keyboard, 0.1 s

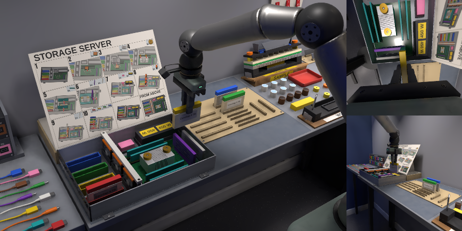R 73 674 1007, 0 100 0, -53 0 85, 15. Camera 825, 2 57 82, 100 -4 0

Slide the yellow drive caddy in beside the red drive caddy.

> a18 r2 s16 x14
